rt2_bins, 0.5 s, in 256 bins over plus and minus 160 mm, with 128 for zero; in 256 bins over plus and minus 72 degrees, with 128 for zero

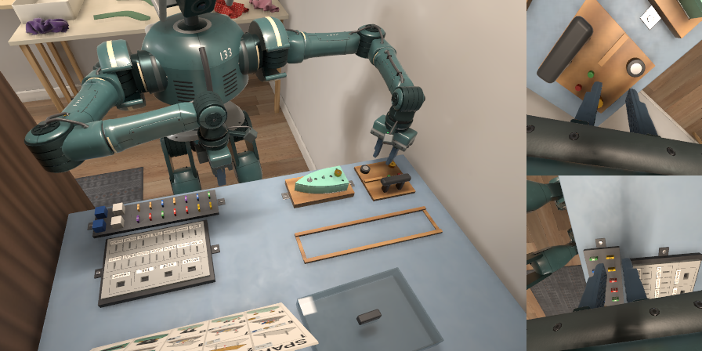R 359 -42 151, -1 -1 -100, 100 0 -1, 23. L 392 460 78, -1 -1 -100, -92 -39 1, 34. Base. Camera 893 -123 743, -63 24 -74, 35 94 0

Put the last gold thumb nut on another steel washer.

0 128 128 128 128 128 128 202 127 161 121 128 128 164 177 128 128 128
